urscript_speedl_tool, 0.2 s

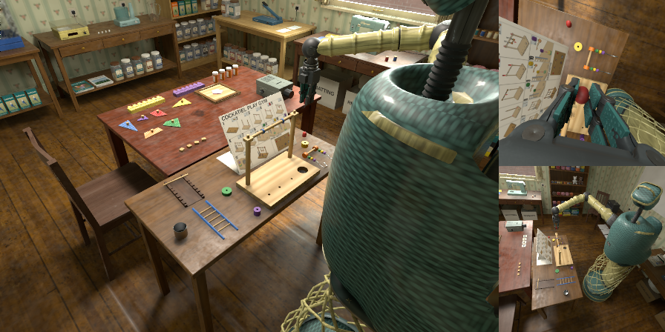R 268 642 1321, 2 100 1, 68 0 -73, 20. Base. Camera 977, 0 62 79, 100 0 0

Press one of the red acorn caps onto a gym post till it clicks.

speedl(in_tool([-0.193, -0.027, -0.060, 0.03, -0.06, -0.07]), a=5)
rq_move(252)
set_base([0.000, 0.000, 0.00])
